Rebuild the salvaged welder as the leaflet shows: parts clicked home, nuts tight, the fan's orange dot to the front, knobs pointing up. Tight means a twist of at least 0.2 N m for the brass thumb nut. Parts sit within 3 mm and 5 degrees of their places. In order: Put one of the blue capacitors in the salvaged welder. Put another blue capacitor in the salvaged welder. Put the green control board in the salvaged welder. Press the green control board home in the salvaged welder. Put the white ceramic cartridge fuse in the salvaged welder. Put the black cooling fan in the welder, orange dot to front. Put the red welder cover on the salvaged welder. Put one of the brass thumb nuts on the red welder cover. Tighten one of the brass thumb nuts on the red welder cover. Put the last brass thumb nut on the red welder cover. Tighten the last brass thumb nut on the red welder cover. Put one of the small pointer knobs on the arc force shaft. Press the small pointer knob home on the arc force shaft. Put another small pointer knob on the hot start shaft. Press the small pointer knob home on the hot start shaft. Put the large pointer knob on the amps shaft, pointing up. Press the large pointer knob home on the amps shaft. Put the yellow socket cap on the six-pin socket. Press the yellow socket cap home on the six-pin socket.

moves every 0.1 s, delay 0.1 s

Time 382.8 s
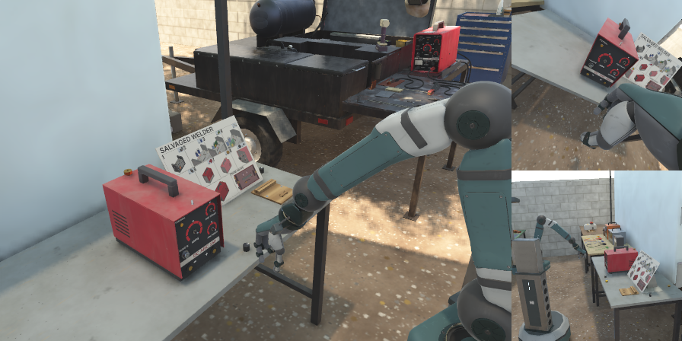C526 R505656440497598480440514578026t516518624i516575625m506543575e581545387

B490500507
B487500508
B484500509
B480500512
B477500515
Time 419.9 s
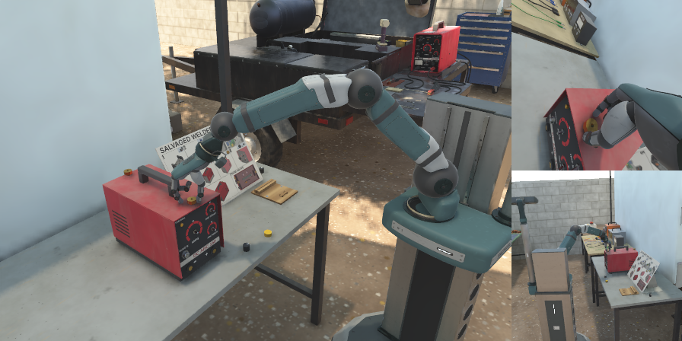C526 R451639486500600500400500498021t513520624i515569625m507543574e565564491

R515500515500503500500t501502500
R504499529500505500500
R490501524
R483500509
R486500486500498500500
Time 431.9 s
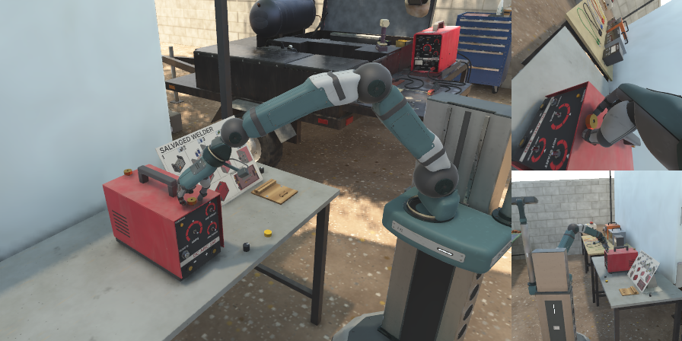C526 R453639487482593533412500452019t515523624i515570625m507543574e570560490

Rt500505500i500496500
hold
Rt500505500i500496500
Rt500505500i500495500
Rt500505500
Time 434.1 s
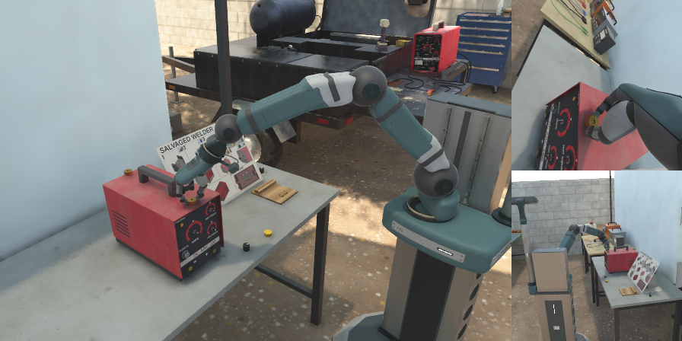C526 R453639487495598518404500473008t513530624i515564625m507544563e567562491

R501499502498504500500t509537482i507466483m500501501
R500499502496506500500t510542477i508461478
R500499502494508499500t510542477i508460477
R500499503494509499500m500500499
R500499503494508499500
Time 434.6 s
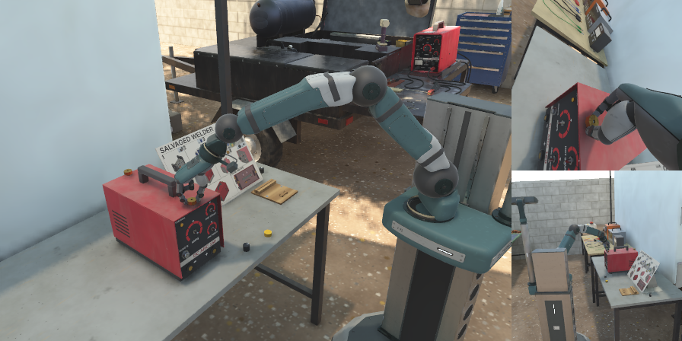C526 R453639487496599514402499479008t513532624i516563625m507545564e567562491

R501498503495508499500
R500499503495507499500
R500499503495507500500
R501499503495507500500
R501499503495508500500
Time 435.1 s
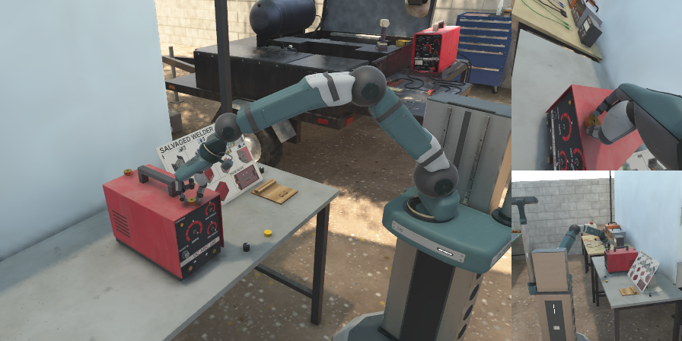C526 R453639487499600504400499494007t512532624i516564625m507545562e567562492

R501499503494508500500
R501499503494509500500t513541477i508460478
R501499504494508500500
R501499504495507500500
R501499503497505500500
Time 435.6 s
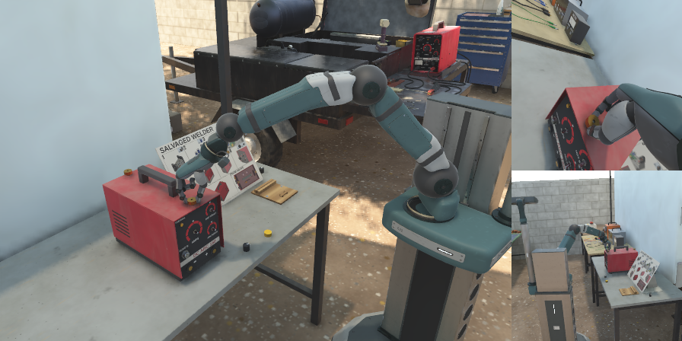C526 R453639487499600494400499508007t511532623i516564625m507545562e567562492

Rt515541477
hold
hold
R500499503498504500500
R501499504495507500500
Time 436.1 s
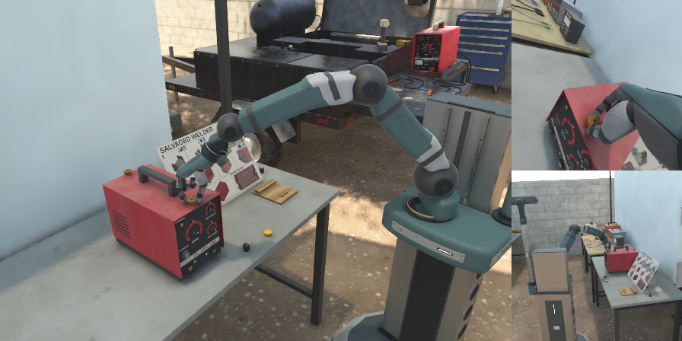C526 R453639487498600491401499511007t511532623i516564625m507545562e568562492

R501499504494508500500
R501499505494508500500
R501499505494508501500t515542477
R501499505495508501500
R501499504495507501500
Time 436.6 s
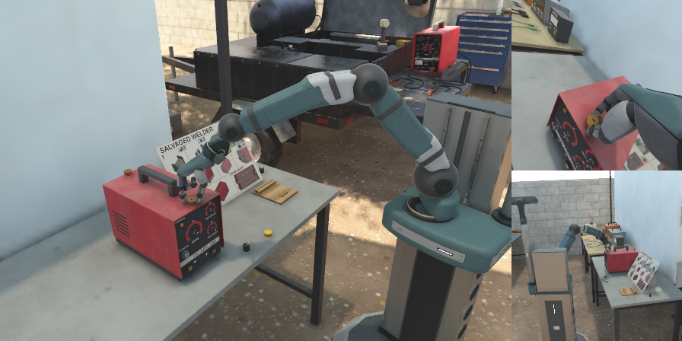C526 R453639487496598483403500524007t511532624i516564625m507545562e568561493

R501499504495507501500t516542476i508460478
R501499504495508502500
R501499504494508502500
R502499504494508502500
R501500504495507502500
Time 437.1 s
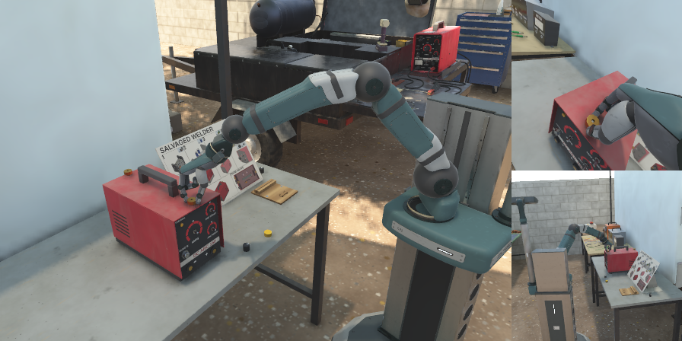C526 R453639487491596474407500536007t512532624i516564625m507545562e570560493

R501500504
R501499504
R501499504499502500500t517542476
hold
hold
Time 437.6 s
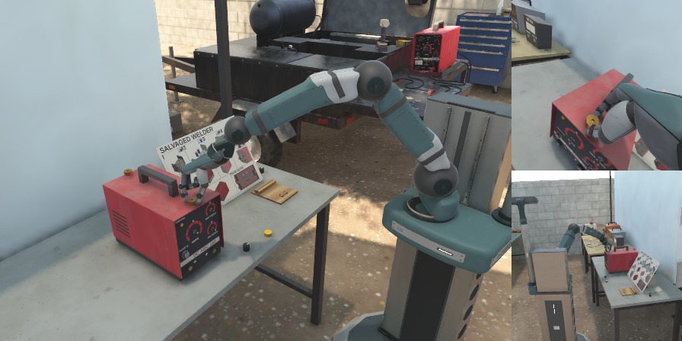C526 R453639488487595471409500541007t512532624i516564625m507545562e570559493

R501499504498503501500
R501500505496505502500
R501500505495506503500
R502500505495507503500t518542475i509460478
R500499502495506503500t515542476i509463480
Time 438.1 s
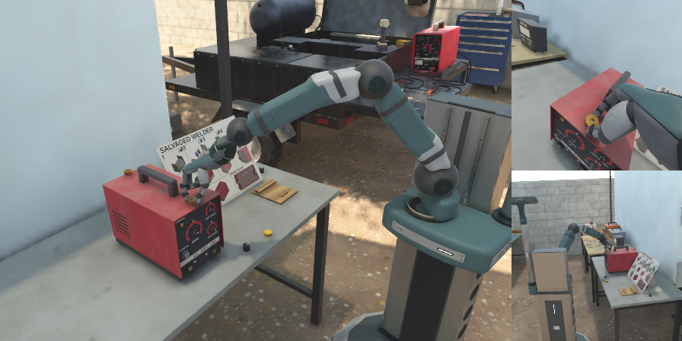C526 R453639488484593468411500545008t513532624i516564625m507545562e571559493

R498499498495506503500
R498499498495506503500
R498499498495505503500
hold
R497499497499501501500
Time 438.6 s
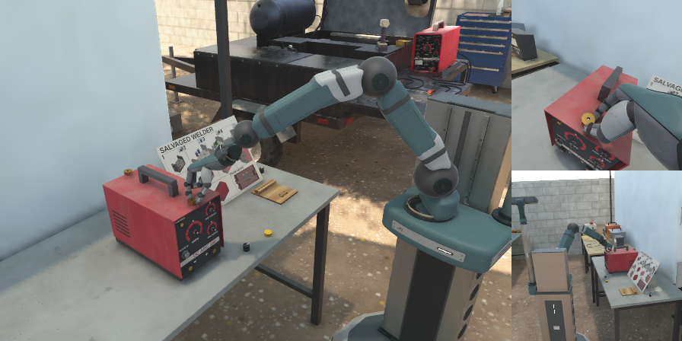C526 R454639490475589461416500555006t518532624i516561624m507545562e573557494

hold
R497498498t511542476
Rt509533484i506472487
R499499500t503512497i501490497
R500499503t501499500i500501500
R500499503500501500500t501497500i500503500
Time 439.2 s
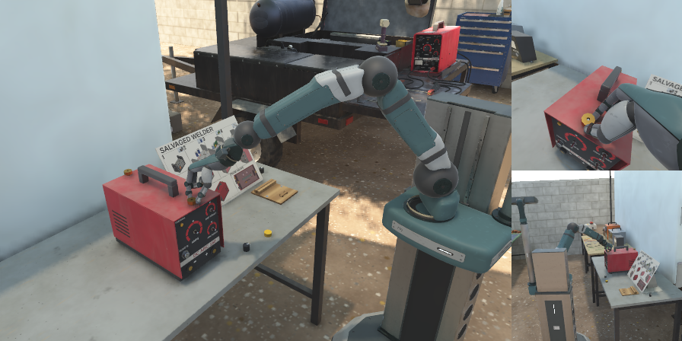C526 R454639490474588461417500555007t517532624i515561625m507545562e573557494

Rt501496500i500505500
R500499502t500489499i500511500m500499505
R500498501t499489500i500508501m500499506
R502491501t498494500m499500506
R506483503499501501500t499497500i500503500m499500506
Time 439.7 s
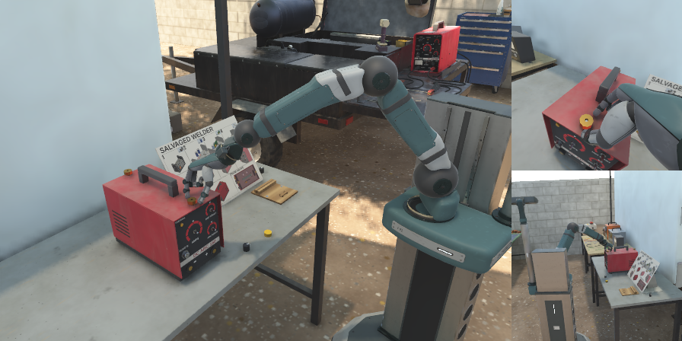C526 R454638490474588461417500556023t517520624i515572625m507544567e574557494

R520482512497505503500t499500501m499500506
R534487520495509505500
R546494526493512507500t499500500m500500502
R550500530492514508500m500500501
R550507530492514508500
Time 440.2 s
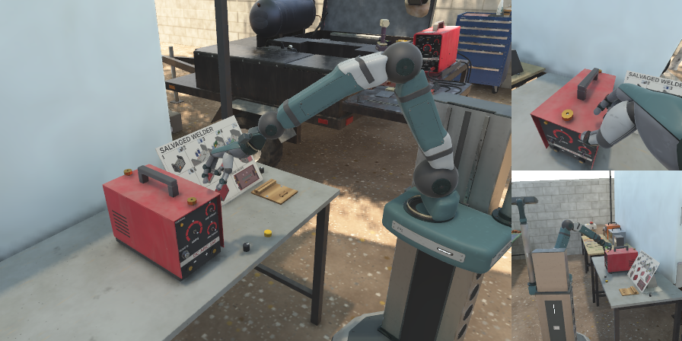C526 R467632498463583459425498566025t516519625i515574625m506544574e588549495

R547514528493513507500
R541528524494512506500
R534540519495510505500
R524551513496507504500
R517557509497505503500
